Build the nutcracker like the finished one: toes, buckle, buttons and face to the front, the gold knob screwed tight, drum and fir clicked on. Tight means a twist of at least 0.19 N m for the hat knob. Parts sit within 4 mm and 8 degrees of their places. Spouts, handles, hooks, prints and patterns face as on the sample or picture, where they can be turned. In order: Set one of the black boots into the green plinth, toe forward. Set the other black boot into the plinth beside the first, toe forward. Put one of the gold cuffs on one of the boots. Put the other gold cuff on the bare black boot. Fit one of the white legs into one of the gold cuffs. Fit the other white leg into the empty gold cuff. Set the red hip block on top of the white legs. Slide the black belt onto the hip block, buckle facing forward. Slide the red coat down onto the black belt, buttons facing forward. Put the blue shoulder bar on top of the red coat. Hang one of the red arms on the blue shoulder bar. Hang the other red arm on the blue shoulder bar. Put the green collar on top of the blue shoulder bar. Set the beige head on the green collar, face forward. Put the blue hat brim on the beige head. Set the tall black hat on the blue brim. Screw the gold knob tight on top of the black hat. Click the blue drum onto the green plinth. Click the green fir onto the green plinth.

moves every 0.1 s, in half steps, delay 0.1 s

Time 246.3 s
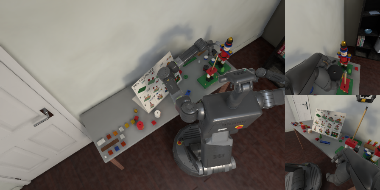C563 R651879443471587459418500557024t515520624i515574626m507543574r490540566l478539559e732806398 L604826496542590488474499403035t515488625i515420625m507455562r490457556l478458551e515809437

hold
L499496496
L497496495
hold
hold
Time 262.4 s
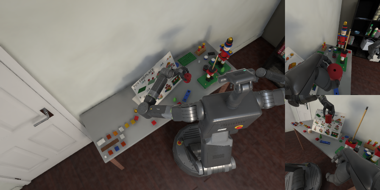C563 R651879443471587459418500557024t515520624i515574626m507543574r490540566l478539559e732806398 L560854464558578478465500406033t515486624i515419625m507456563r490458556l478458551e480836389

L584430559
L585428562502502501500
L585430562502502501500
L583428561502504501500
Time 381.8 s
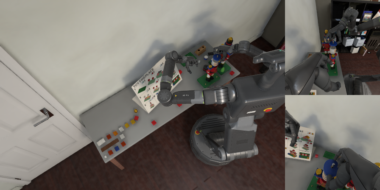C563 R616840492466593485450496587034t516513612i515579611m506545563r490543556l478542551e712836472 L568836466545579458431500428041t515492625i515415626m506457574r490460566l479461559e513811396

R503540499
R503522499t501506499i501494499
R504502499t500502500i500498500
R504494499t500499501i500500501
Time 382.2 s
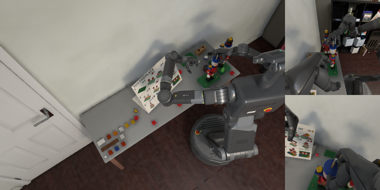C563 R616847492465593485450496587034t516513612i515579611m506545563r490543556l478542551e714840468 L568836466545579458431500428041t515492625i515415626m506457574r490460566l479461559e513811396

R506488500t500499502i500501502
R506486500t500497504i500502504
R506486500t500498504i500503505
R506486500t499494508i500505510m500499505r500498503l500499501
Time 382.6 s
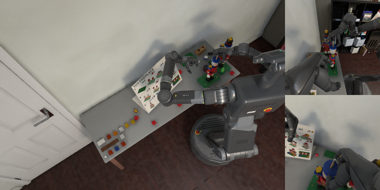C563 R616845492465593485450496587037t516511615i515581614m506545563r490543556l478542551e715840469 L568836466545579458431500428041t515492625i515415626m506457574r490460566l479461559e513811396

Rt499495507i500504508m500499506r500498506l501497503
Ri500505506r500499505l501498506
Rt500498502i500503502m500500506r500499503l501499504
Rm500500505r500500502l500500502
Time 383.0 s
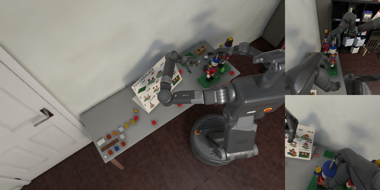C563 R617844492465593485450496587045t515505623i515587624m506544568r490541561l479540555e715839469 L568836466545579458431500428041t515492625i515415626m506457574r490460566l479461559e513811396

Ri500501500m500499505r500500502l500500502
R515490499500498500500r500500502 L511512512
R540478501498496499500r500500502 L525536533501496503500
R571470501498492499500r500500502l500500502 L539560555503494503500t500497500i500503500r500500499
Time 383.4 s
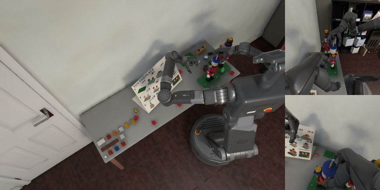C563 R618843492466593485450496586046t515505623i515589624m506543574r490541563l478540557e715839469 L569837468545579458431500427041t515492625i515415626m506457574r490460566l479461559e513812397

R595474498500488500500r500500502 L546572566503492503500t499500500i500500499r501500500
R610484492500484500500 L551576570503492503500t500494500i500505500r500500499
R615490490498482499500 L551576570504490506500t500501500i500498500r500500501
R616492488498482499500l501499501e610476454 L549576569504492506500
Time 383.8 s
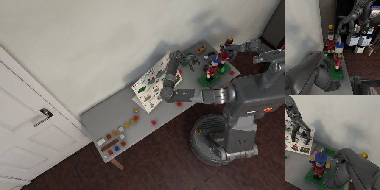C563 R636839492468593481443496582047t515505623i515589624m506543574r490541565l478540559e730836467 L577852481545580461435500424037t515489625i515417625m506457574r490460566l479461559e519823407

R614490487498482499500 L547578568505492504500
R614492485498482499500 L546578570505492504500t500502500
R614490485498480499500 L546578570504490506500
R615490483498478499500 L546578570504490506500r500500499
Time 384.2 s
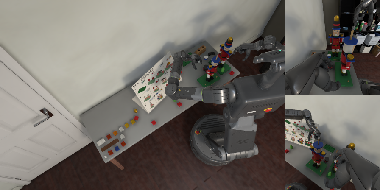C563 R659837489470593477433497574047t515505623i515589624m506543574r490541566l479539560e751831457 L586868495545582465439500421041t515491625i515415626m506457574r490460567l479461559e527833418

R613490485498476499500 L546576570504490506500
R613494485498476499500 L546576570505492504500
R612496487498476499500 L546576570505492504500
R610498486499478497500 L545578568504492506500
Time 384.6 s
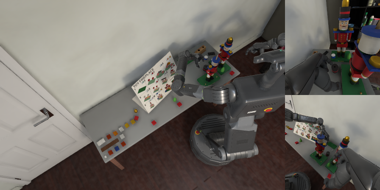C563 R681836487475593472422498563047t515505623i515589624m506543574r490541566l479539560e767824443 L595883510544584469444500417041t515492625i515415626m506457574r490460566l479461559e539840429

R603496488499480497500 L542572564504490506500
R592494489499484497500 L537564559
R573496490499488497500 L529552546503492503500
R547496490499492497500 L520534530
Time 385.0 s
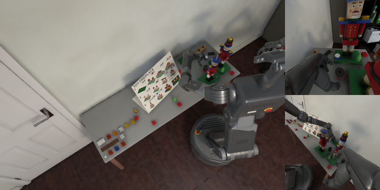C563 R701836485479593469415499553047t515505623i515589624m506543574r490541566l479539560e777814431 L604897522544586473447500415041t515492625i515415626m506457574r490460566l479461559e554843439

R521498494
L499502502
hold
hold
